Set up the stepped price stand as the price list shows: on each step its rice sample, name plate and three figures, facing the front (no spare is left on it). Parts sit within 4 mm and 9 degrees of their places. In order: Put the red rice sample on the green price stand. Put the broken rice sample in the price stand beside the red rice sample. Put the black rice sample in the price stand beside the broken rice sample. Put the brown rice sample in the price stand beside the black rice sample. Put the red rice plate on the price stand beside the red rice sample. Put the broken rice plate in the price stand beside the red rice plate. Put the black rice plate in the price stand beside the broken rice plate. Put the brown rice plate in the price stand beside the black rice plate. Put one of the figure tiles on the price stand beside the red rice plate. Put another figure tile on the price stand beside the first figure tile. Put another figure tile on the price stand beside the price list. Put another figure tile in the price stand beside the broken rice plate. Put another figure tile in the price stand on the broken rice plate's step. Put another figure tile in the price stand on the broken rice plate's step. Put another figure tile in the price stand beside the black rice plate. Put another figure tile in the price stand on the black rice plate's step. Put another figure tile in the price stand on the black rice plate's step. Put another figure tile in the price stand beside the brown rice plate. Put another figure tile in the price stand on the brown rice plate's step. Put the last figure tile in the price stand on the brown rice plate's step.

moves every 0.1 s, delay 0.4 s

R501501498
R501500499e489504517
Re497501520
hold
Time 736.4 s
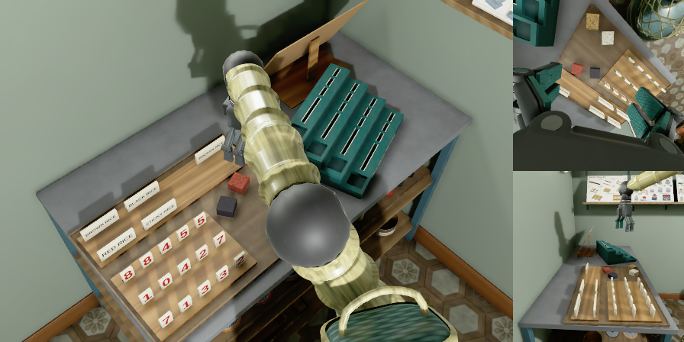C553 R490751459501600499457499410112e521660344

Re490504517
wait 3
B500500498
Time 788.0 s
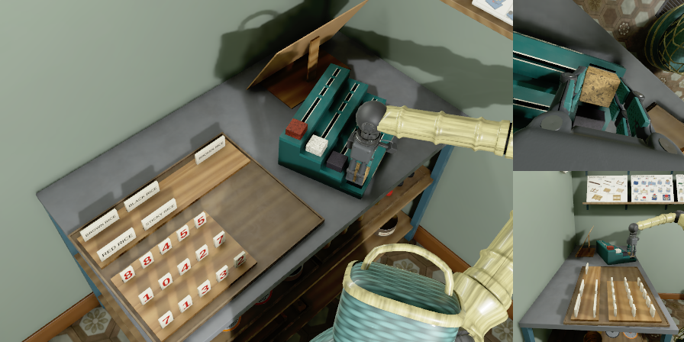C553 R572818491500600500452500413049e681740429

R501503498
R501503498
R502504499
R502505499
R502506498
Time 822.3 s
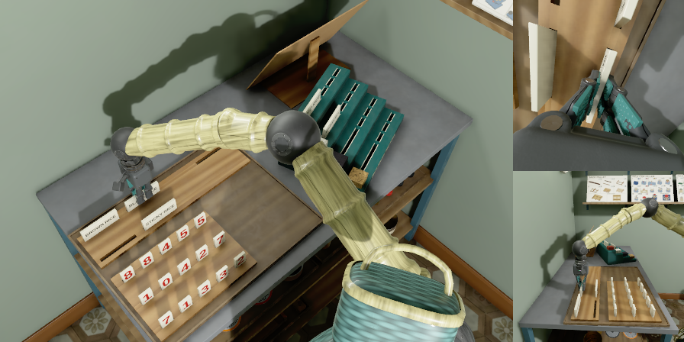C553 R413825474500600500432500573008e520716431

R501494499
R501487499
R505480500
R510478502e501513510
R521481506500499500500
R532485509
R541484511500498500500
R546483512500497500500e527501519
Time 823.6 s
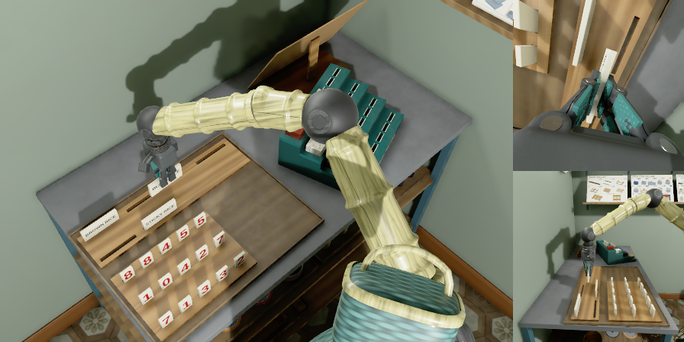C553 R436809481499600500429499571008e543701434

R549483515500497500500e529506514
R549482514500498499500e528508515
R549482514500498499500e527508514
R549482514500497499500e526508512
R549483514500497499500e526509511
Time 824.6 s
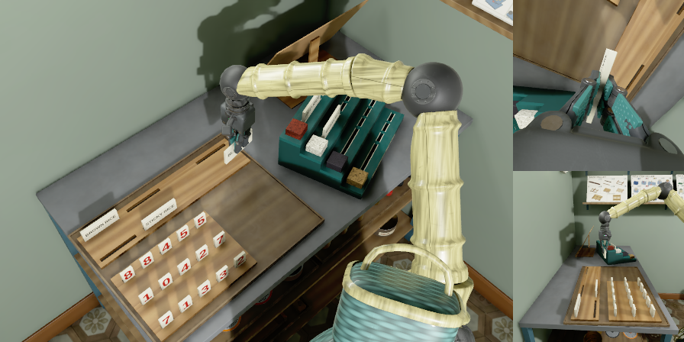C553 R489790497499600500422499562008e593689436

R549488514500497499500e519514510
R543490512e514514510
R537493510500498499500
R531497509500498499500
R528502507
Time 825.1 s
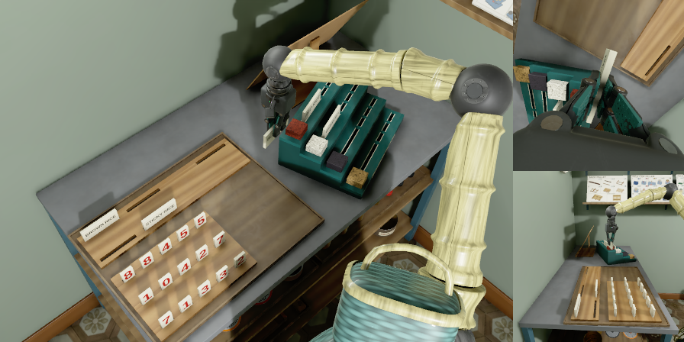C553 R516782505499600500418500558008e616690433

R530506508500498500500e502516514
R535511509e506519516
R541515511500498500500e509521516
R545517513501497499500e511522515
R546519512501497499500
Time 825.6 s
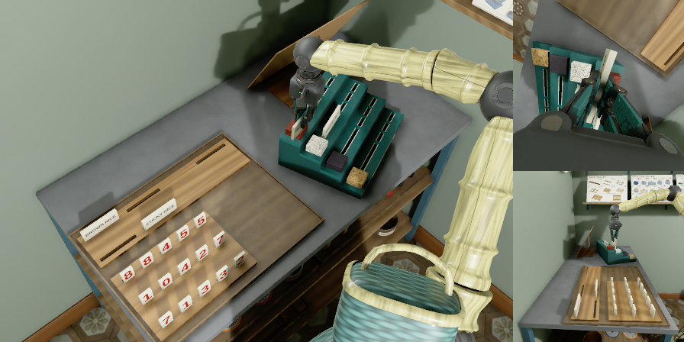C553 R532781510500600500417500555008e626692432

R542521511500498500500
R537522510500498500500
R532523508500498499500e499520517
R526521505e495519518
R521520504
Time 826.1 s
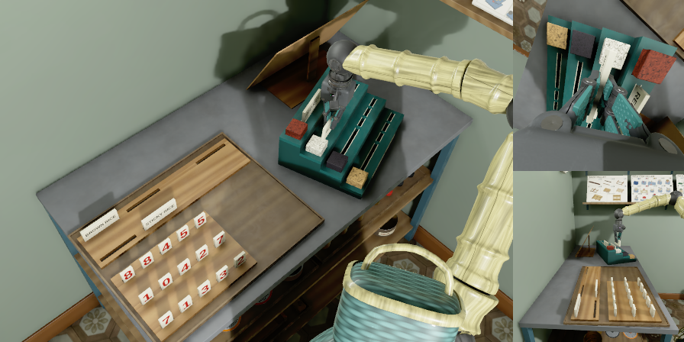C553 R556791517499600500414499551008e646702432

R513517503
R507516500
R503512499
R502508499
hold
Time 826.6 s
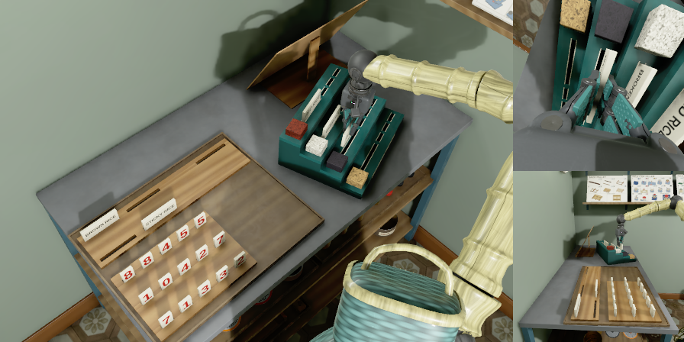C553 R569803521500600499413500549008e653709433

hold
hold
hold
hold
hold
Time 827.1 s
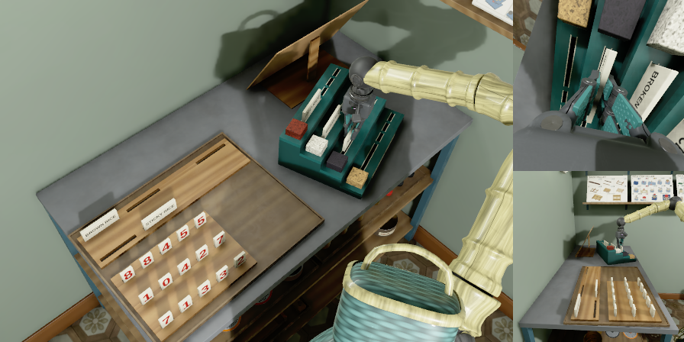C553 R570807521500600499413500549008e653710434

hold
R501502498
R501504498501500499500
R501505499
R501504499e480507518
R501504498
R501503498
R501503498
R501504498
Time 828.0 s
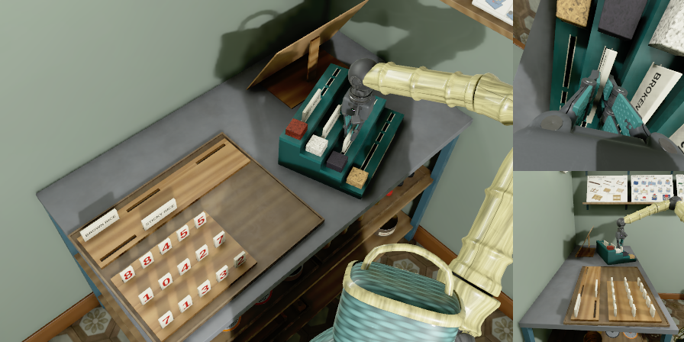C553 R570809521501600500413501549008e652710434

R501505499
R501505499
R501504498
R501503498
R501502498
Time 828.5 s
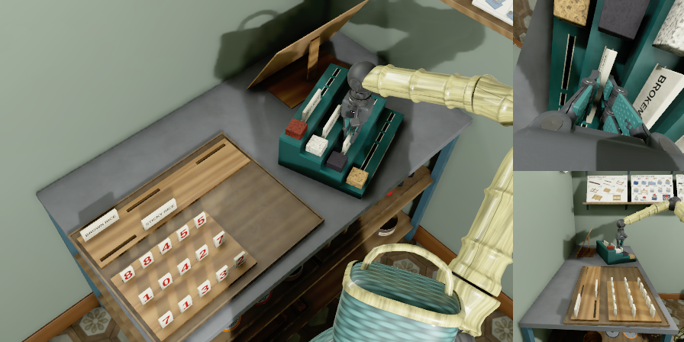C553 R570811521501600500413500549008e652711435

hold
hold
R501500499500500500514
hold
hold
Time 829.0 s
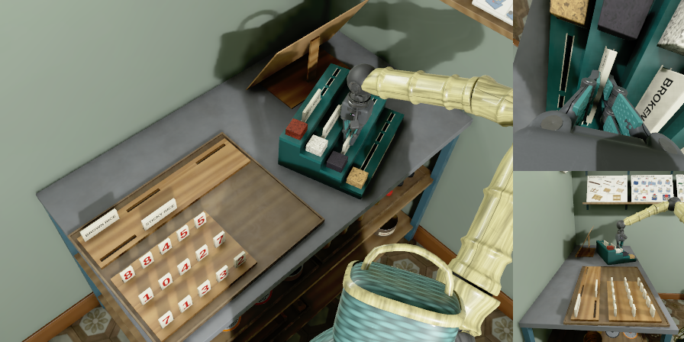C553 R570813521500600500413500549008e652711435

hold
R501499498
hold
hold
R501493499
R501485498e482501512
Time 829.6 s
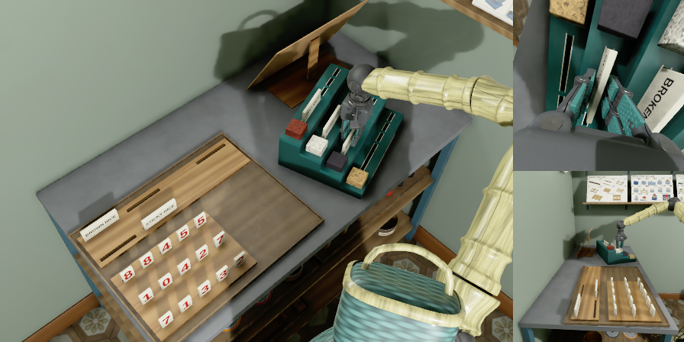C553 R569813521500600500413500549022e652712436

R499473497e482497509
R496465497e479493508
R487462494e472489508
R478466490500501499500e465487510
R466474485e458485513
R457481481500502500500e452486516
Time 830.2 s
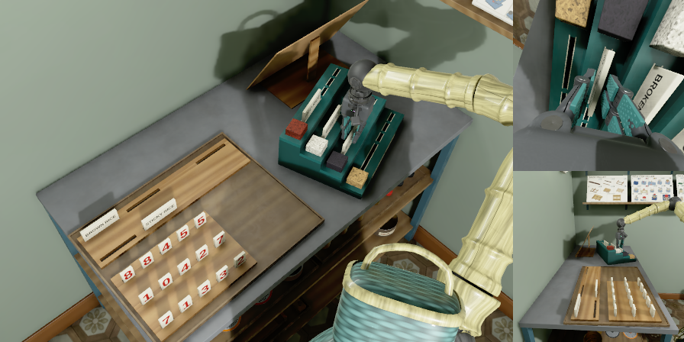C553 R569805521500600500413500549022e653709433

R453488479500503500500e448487517
R451490479500503500500e446489517
R450492479500503500500e445492517
R450493479e445494517
R451494479500502501500e445495516
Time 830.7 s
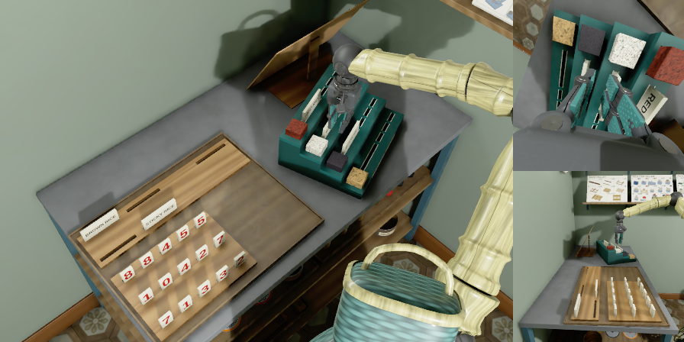C553 R552791514501600500414501551022e641699432

R450496478500503501500e444497515
R450499479500503501500e443501516
R450503479500503501500e442503516
R451506480e441505516
R451508479500502501500e441508516
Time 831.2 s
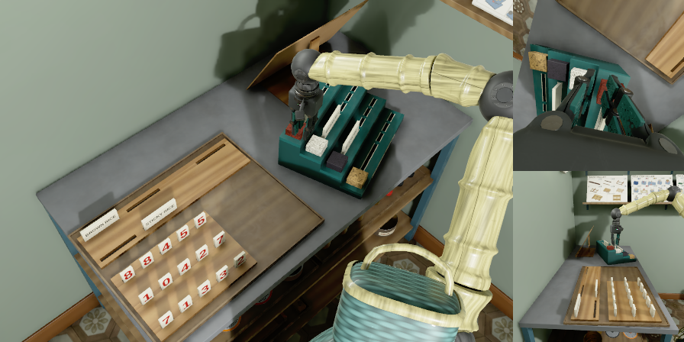C553 R524787504501600500417501555022e620690433

R451509480500503501500e441511515
R452510480500503501500e441513514
R451510479500503501500e440515512
R451510479e440517511
R451510480500502500500e441519511
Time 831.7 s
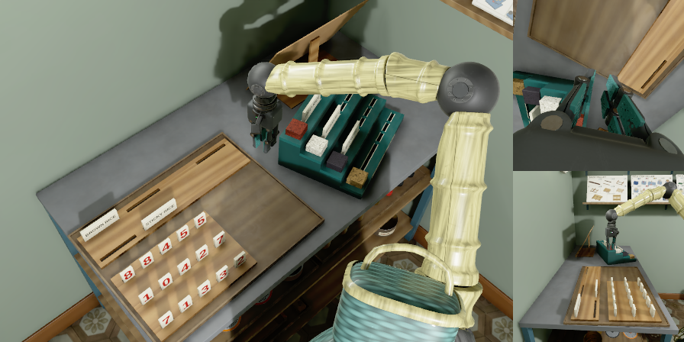C553 R497790493501600500419501559022e597687434

R451510480500503501500e441521510
R451510480501503501500e442522507
R451510479501503501500e442524506
R451509479e442526506
R451510480500502501500e442529505
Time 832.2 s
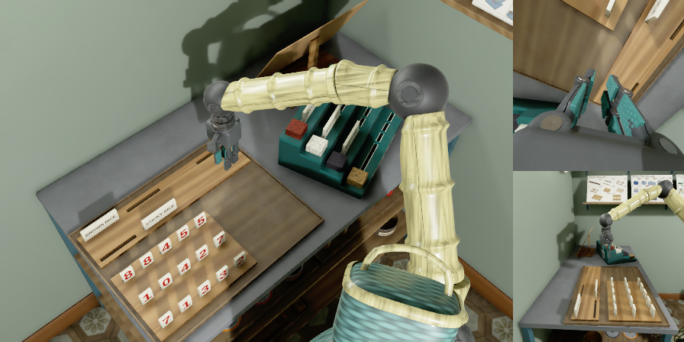C553 R470795482502600499422502563022e572688433

R452510480500503501500e444531503
R453510480500503501500e445533502
R454509481500502501500e446534501
R456508482501502501500e449535501
R458508482501502501500e452537501
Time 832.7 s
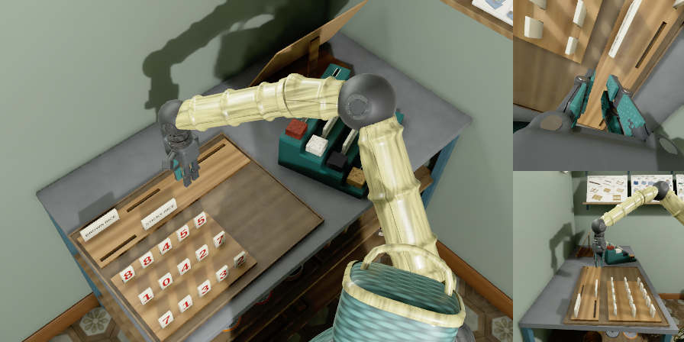C553 R445800473501600500425501566022e553692430

R461508484500502501500
R465508485500502500500
R467507486501502500500
R468506486501502501500
R471506487e465540502
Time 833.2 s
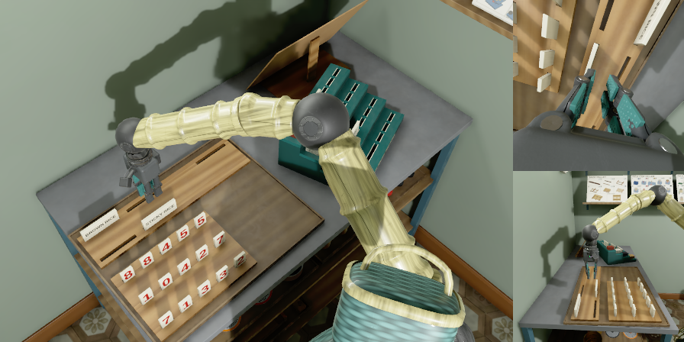C553 R418806462501600500428501570022e527702424

R474506488500501501500
R476506490500501501500
R479504490
R481504491501501500500
R484503493
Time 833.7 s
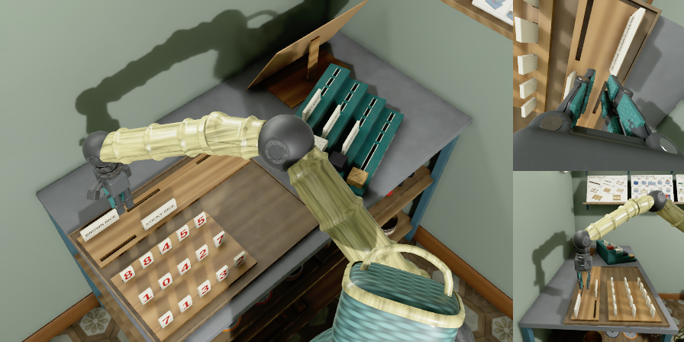C553 R400809455501600500430501572022e512711419

R486504493500501501500
R489503494
R492503495
R496504497
R499505498
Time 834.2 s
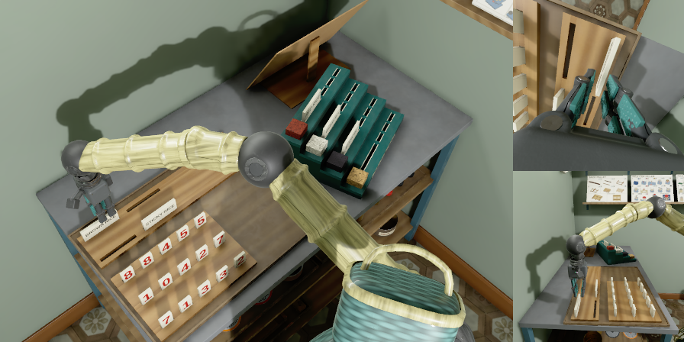C553 R390812451501600500432501573022e504716415

hold
R501501499
hold
hold
hold
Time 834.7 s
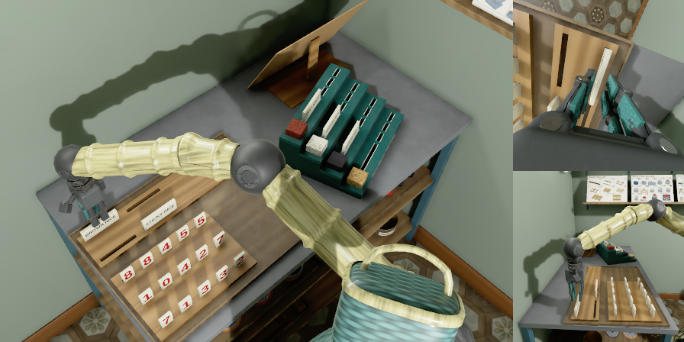C553 R386814449500600500432501573022e501720414

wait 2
R501506499
R500512499e487534510
R500519499e486537511
R501523500e486538510
R501520499e486536508
R501514498e487533507
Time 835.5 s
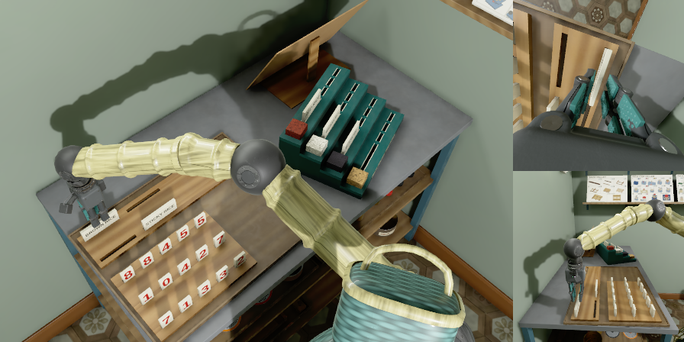C553 R386815449500600500432500573022e501721415

R501506499e488529507
R501502499e489528506
hold
R501500498500500500478
hold
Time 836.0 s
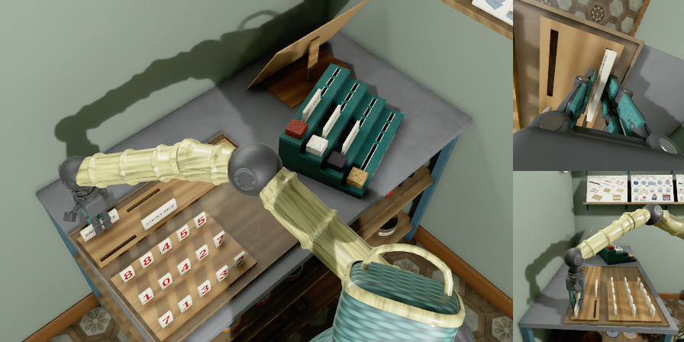C553 R386825450500600500432501573022e499725416

R501500499
hold
hold
hold
hold
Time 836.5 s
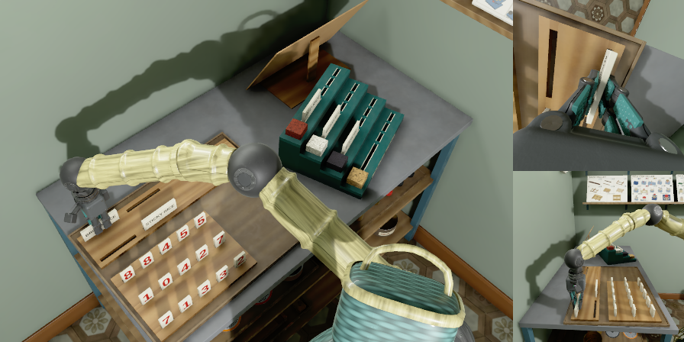C553 R386825449500600500432501573008e499725416

hold
R501494499
R501487499
R505481500
R511480502
R522483506
R533486510500499500500e517500520
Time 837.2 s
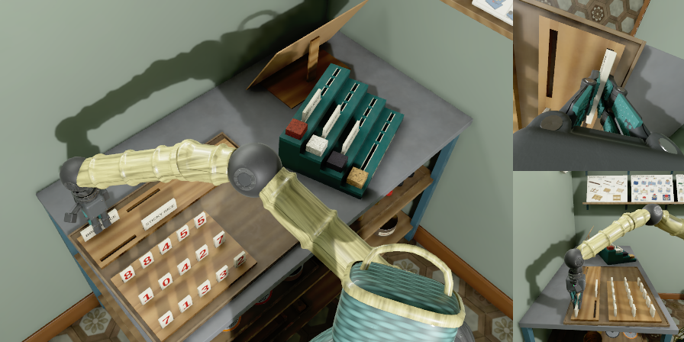C553 R386824450500600500432501573008e500724416

R542488513500498500500e524497524
R547487514500498500500e528494524
R550487514500498500500e530493523
R551486515500497499500e530495523
R552487516e531498523
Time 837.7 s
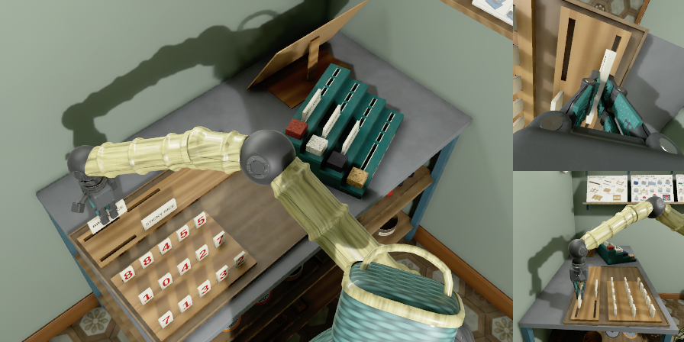C553 R397815453500600500431500573008e512711419

R551487516499498499500
R551487516499498499500
R551487516500498499500e531501520
R551488515500497499500e533502520
R552487516e532503519
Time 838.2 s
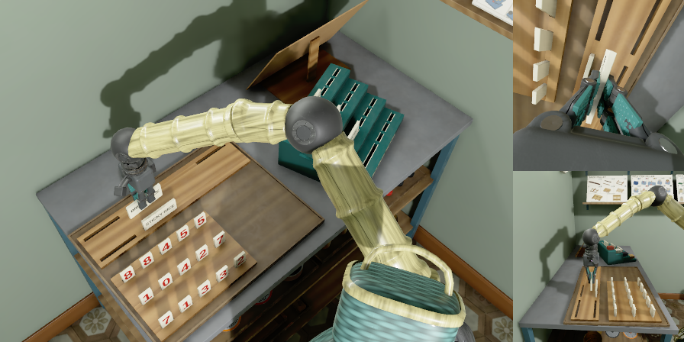C553 R421808461500600501428499570008e531699425

R552487516500498500500e532504518
R551487515500498500500e532506517
R551487515500497499500e531507516
R551487516e530508515
R551488516500498499500e530509515
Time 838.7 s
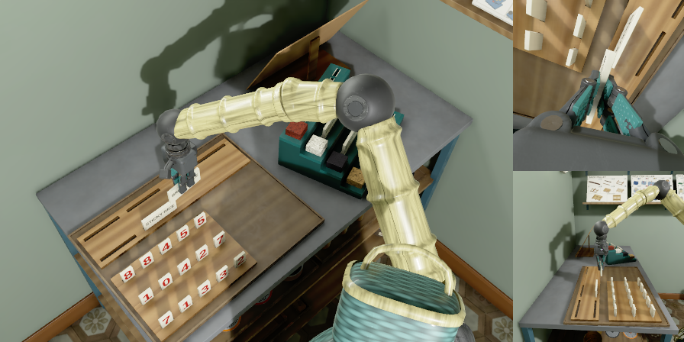C553 R452801470500600500425500566008e562688430

R551487516500497499500e530509514
R551487516e530510513
R551487515500498499500e529511512
R551487516500498499500e529512511
R551487516500498499500e528512510
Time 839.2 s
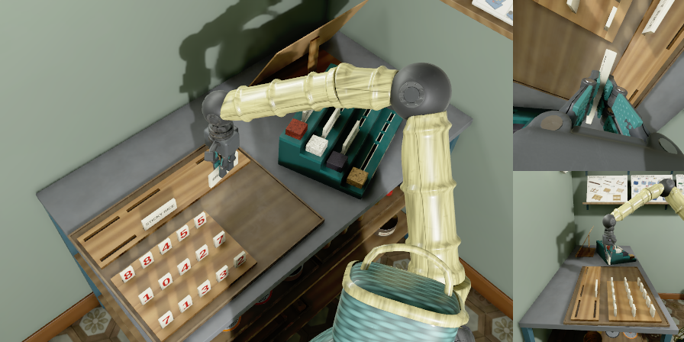C553 R479794479499600500422499563008e588684431

R551488516500498499500e526513509
R549488515500497499500e524513509
R545492514e520514510
R541496512501498499500e514514510
R535501511e508514511
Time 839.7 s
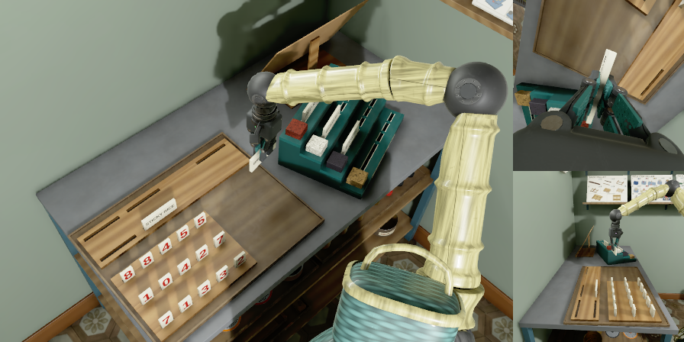C553 R507787488499600500419499559008e613685429

R532504510500499499500e505514513
R537509511500499499500e508517514
R544512513500498500500e513519514
R548514514500498500500e515521513
R549515514500498499500e515522513
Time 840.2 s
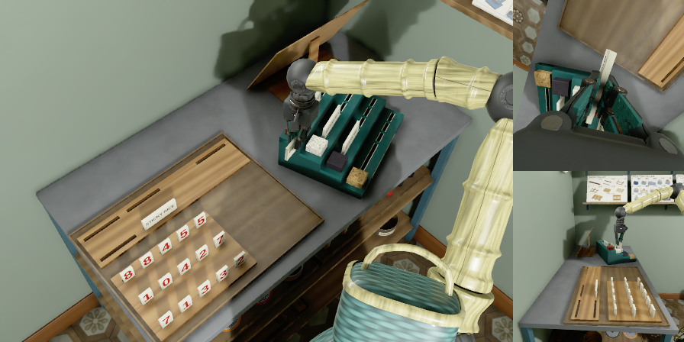C553 R529785495499600500417499556008e631690427

R549517514500498499500e514523513
R548516515501497499500e512521512
R544515513e508519512
R537513510500499499500e503516513
R528512507500499499500e497513514
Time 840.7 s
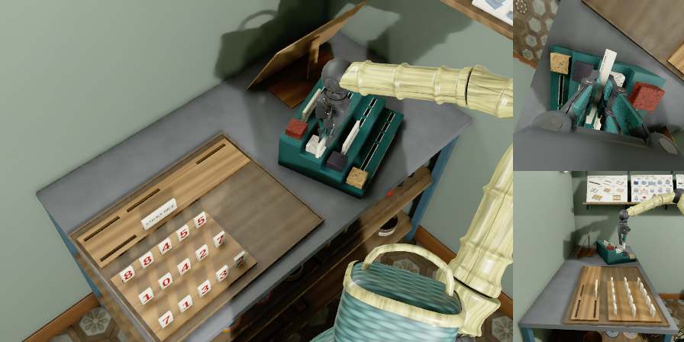C553 R553792502499600500415500553008e650700426

R522512505
R522515505501499500500
R525518507
R525520506e494514517
R521520505500499499500e491514519
